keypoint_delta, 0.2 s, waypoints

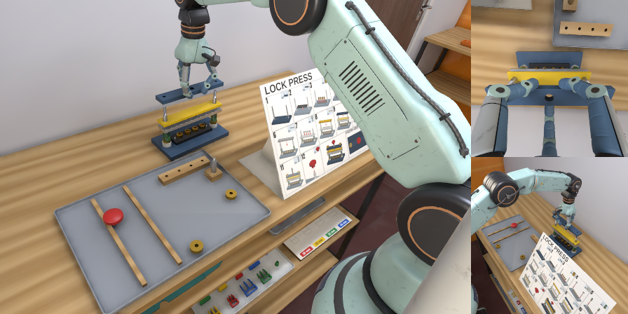R -80 432 799, 1 100 -1, -98 1 -21, 43, tips 0 -29 146, 24 12 146, -29 17 147. Base. Camera 612, 6 64 77, 100 -9 0

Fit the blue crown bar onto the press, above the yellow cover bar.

R499510500486500499515500505t500502499i496501499m507495498 B500500500
